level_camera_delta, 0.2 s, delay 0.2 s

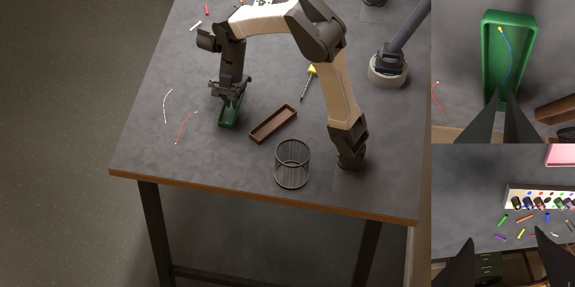R 139 1297 1724, -43 89 -14, 10 -10 -99, 75. L -14 1391 1214, -13 92 -38, 94 -1 -34, 12. Camera 1421, -3 79 62, 100 4 0

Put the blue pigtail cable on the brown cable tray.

L500512500500500501500
